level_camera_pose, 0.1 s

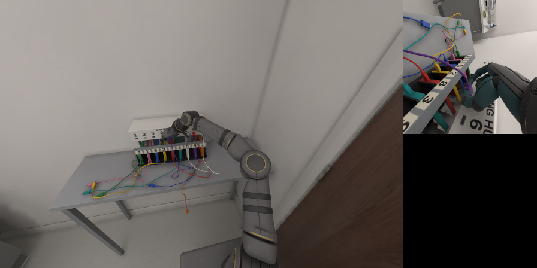R -171 451 572, -12 84 52, -98 -1 -21, 5, tips 13 26 91, 17 49 92, 6 38 52. Base. Camera 1482, 0 59 81, 100 0 0
R457613393488584552402499479005t500500500i500500500m500500500 B500500500

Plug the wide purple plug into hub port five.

R457613393487583554401494484000t502514494i502485489
